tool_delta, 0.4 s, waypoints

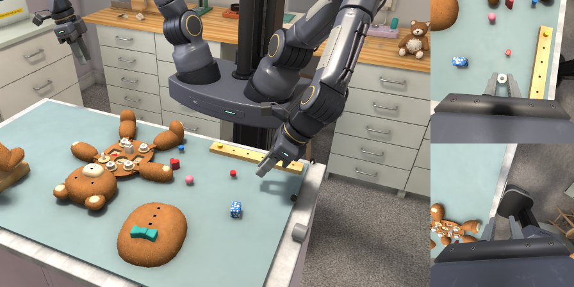R -412 440 1126, 26 97 -1, 3 0 100, 28. L 115 557 717, -48 87 14, 28 0 96, 20. Base. Camera 625, 0 56 83, 100 0 0

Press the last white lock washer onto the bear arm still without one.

R500501500500499500500 L601491549501500500480 B500500500
